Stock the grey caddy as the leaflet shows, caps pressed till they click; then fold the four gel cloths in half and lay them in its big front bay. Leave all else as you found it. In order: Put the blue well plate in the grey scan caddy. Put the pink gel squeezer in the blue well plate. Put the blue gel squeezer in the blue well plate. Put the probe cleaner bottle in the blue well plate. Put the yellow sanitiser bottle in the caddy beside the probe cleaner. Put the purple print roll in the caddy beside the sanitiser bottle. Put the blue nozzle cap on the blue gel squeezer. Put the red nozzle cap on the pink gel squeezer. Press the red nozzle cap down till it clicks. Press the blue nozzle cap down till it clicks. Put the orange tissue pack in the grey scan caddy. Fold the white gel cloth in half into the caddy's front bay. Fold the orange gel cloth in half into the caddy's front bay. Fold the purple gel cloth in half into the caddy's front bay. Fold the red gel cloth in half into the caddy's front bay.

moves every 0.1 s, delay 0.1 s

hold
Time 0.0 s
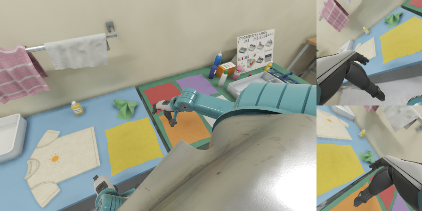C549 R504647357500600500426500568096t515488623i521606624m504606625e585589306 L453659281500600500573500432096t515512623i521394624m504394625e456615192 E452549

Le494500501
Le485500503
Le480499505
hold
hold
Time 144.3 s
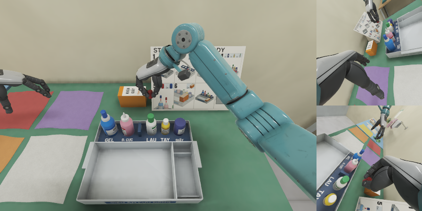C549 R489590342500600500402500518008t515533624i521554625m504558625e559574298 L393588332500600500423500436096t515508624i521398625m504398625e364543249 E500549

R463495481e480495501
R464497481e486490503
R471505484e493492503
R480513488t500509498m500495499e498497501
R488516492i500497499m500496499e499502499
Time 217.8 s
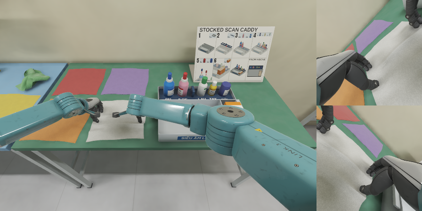C548 R477641357500600500501500600043t515518625i521576625m504576625e538573296 L426641359500600501499501400043t515483624i521425625m504424625e386573276 E500549

hold
Rt499497500 Lt499500500
hold
Rm501500500 L499505499
R500503500t499497499
hold
L499504499
hold
R500503499
Rt500500501
Lt500499500
Rt500501501
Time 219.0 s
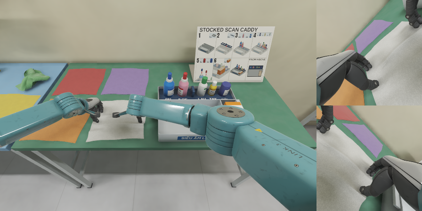C548 R478641357500600500501500600044t515517624i521576625m504576625e538573296 L426641359500600501499501400043t515483624i521425625m504424625e386573276 E500549

R500504500 L499505499
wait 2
R500503500 L499504499
Rm500499501
Rt500501499
L499505499
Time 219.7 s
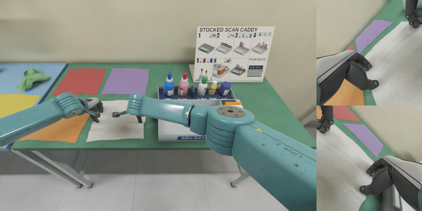C548 R478641357500600500501500600044t515517625i521576625m504576626e538573296 L426641358500600501499501400043t515482624i521425625m504424625e386573276 E500549

Lm500502500
Rm499500500
L499504499
R500504499
hold
Rt501500501 Lt499499500
hold
L499505499
Rm501500500 Lm500502499
Rt501499500
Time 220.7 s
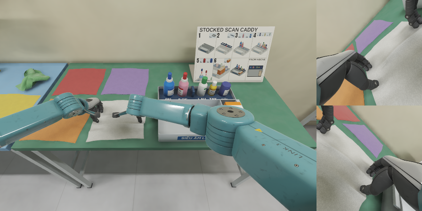C548 R477641358500600500501500600042t515519625i521576625m504576626e538573296 L426641359500600501499501400043t515482624i521425625m504424625e386573276 E500549

Lt499498501
R500503500t501498500
Rm500499500 L498504500m500499501
Lt500499500
hold
R500504499 L498504499
hold
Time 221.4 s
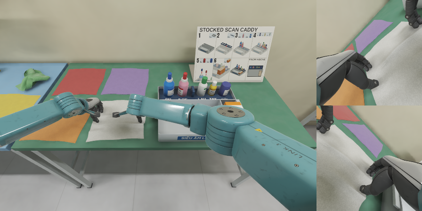C548 R478641358500600500501500600042t515518624i521576625m504576625e538573296 L427641358500600501499501400042t515481625i521425625m504425625e386573276 E500549

Lm500499500
Rt500498500 L499504500t500500499
hold
R500503499 Lt500501500
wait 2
R500504500t500497501
hold
R500504499
Lt500501500m500499500
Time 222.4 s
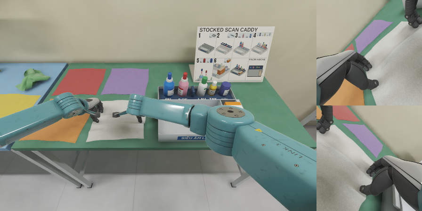C548 R478641358500600500501500600042t515518625i521576625m504575625e538573296 L427641358500600501499501400042t515481624i521425625m504425625e386573276 E500549

R500503499
Rm499499500
Rt500497500
R500504499
hold
R500503499
L499504500
Rm501500500 Lt500501500m500498501
R500504499
Rt501496500
hold
hold
R500503499
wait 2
Rm500501500
Rt500496500i500499500
Lm499497501
Lt501501501
hold
Rt500494501i500502500m500504501 Lt501504501i500497501m500494501
Ri500503500 Li500497500m500494500
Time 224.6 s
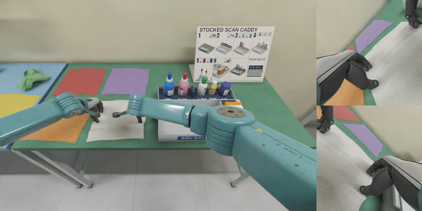C548 R478641358500600500501500600044t515517624i521576626m504576625e538573296 L427641358500600501499501400043t515482625i521425625m504424626e386573276 E500549

Rm500504501 Lt501505500m500494500
Rt500494500m500504500
Rt500503500i500495500m500496500 Lt500496500i500505500m500504500
Rt500504500 Li500505500
Rt500505500i500495500 Lt500495500m500505500
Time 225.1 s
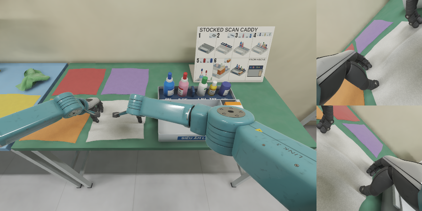C548 R478641358500600500501500600045t515517624i521576626m504577625e538573296 L426641359500600501499501400045t515482625i521425625m504420625e386573276 E500549

R500504500t500505500i500494500m500495500 Lt500495500i500504501m500505500
Rt500505500i500495500m500495500 Lt500495500i500504501m500505500
R500504500t500501500i500494500m500495500 Lt500494500i500505500m500506500
R500503500i500494500m500494500 Lt500498499i500508499m501506499
Ri500494500 Li500508499m500506499
